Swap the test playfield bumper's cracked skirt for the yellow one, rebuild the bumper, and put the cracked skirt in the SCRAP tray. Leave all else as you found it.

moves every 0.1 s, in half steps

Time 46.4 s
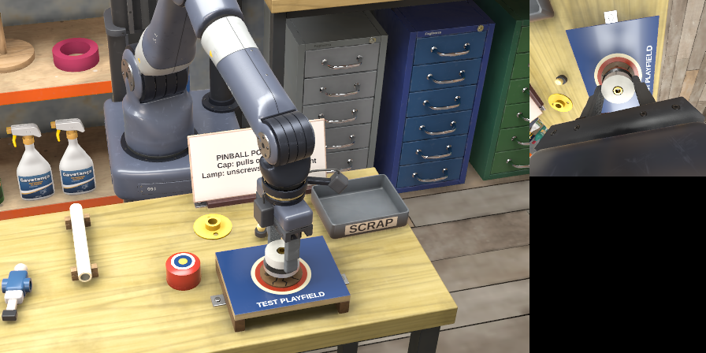C537 R514739519500600500541500409052e476646587

R498472502
R498458500
R500450500
R504452504500502500500
R515460506500504500500
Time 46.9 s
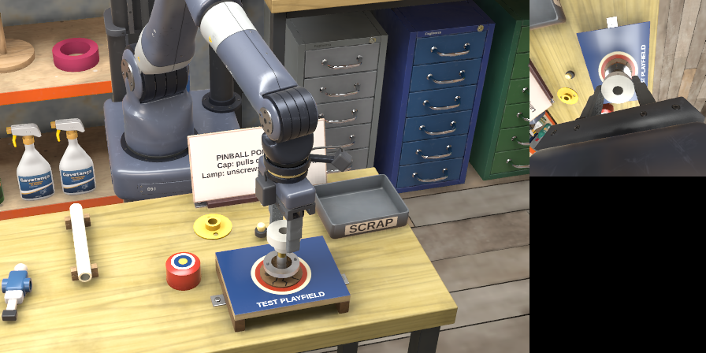C537 R515728519500600500540500408052e475644590

R542478511500506500500
R569496518500508500500
R585514522500508500500
R591526523500508500500
R589534522500508500500
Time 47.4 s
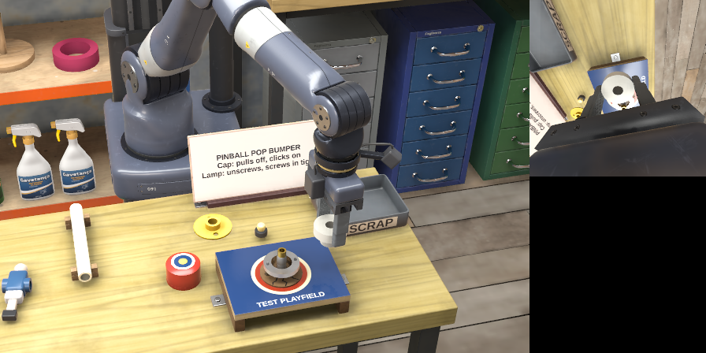C537 R536730524500600500533500406052e484648589

R585542520500508500500
R579552519500508498500
R571558518500508498500
R552562514500508498500
R529562509500506498500
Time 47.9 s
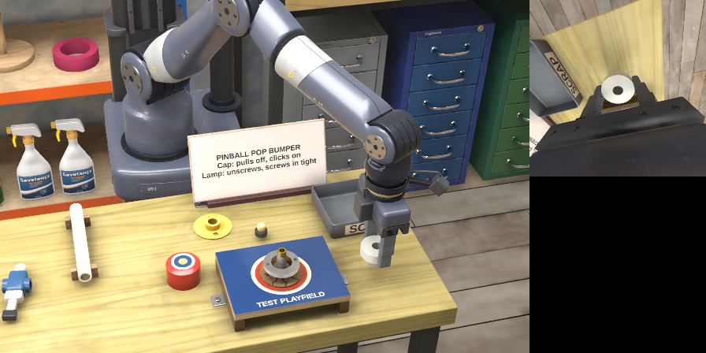C537 R554746528500600501526501403052e497658586

R513546505
R502526502498502500500
R498510500
R496502500500500500500
hold
